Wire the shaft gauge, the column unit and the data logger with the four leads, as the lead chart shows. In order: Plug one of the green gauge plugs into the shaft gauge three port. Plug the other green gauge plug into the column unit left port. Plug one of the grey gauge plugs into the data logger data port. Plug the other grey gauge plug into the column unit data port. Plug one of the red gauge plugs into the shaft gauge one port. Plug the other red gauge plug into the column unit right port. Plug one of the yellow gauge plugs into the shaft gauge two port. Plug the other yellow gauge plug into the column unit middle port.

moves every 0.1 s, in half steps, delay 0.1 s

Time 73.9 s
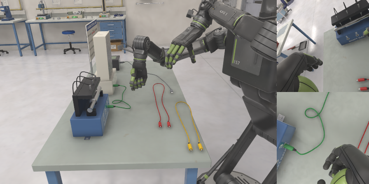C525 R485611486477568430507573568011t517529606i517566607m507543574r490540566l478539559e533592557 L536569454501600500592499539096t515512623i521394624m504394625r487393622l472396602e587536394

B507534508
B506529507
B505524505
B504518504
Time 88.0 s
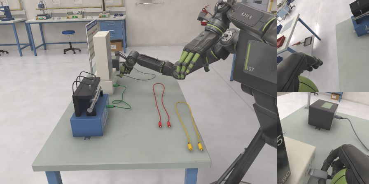C525 R458635605455589504499494600005t517531606i519558608m507545562r490543556l478542551e551607550 L542569430501600499591499542096t515512623i521394624m504394625r487393622l472396602e595536371

R497496496t502506497i501489494
Rt502507496i502487492
Rt502508495i503486491
hold
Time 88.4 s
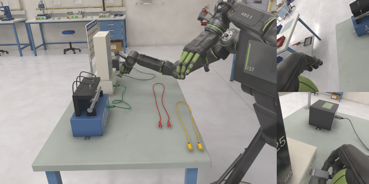C525 R458635605455589504499494600004t517532606i518558609m507545562r490543556l478542551e551607550 L542569430501600500591499542096t515512623i521394624m504394625r487393622l472396602e595536371

Rt502508495
R500496498
R510496498
R522496500
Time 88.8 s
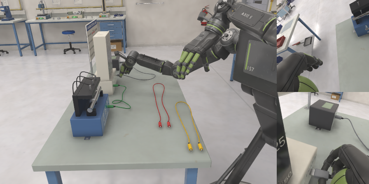C525 R458635605455589504498494600004t517533606i519558609m507545562r490543556l478542551e551607550 L542569430501600499591499542096t515512623i521394624m504394625r487393622l472396602e595536371

R529500501t501506496i502487492
R529498501t500502497i501491494
R520496501t500501498i501492495
R510496500
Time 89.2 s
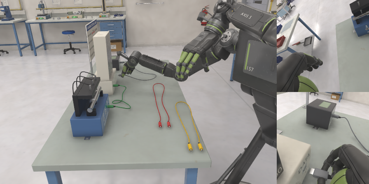C525 R462635605454589504498494600004t518532606i519558609m507545562r490543556l478542551e555611550 L541569430501600500591499542096t515512623i521394624m504394625r487393622l472396602e595536371

hold
Ri501493496
hold
hold
